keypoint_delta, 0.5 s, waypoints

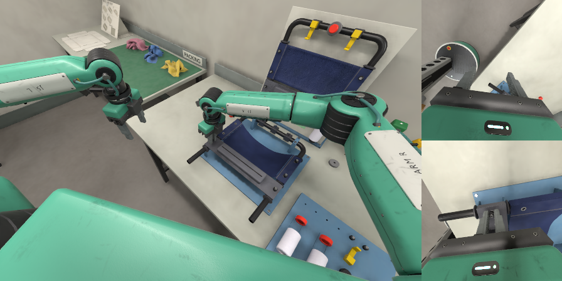R 6 548 451, 0 100 0, 70 0 71, 13. L -256 399 381, 0 100 0, 27 0 96, 72. Base. Head 15 51. Camera 1449, 0 78 63, 100 0 0

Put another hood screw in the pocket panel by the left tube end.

R500500500491500491510500511 L500500500 B500500500
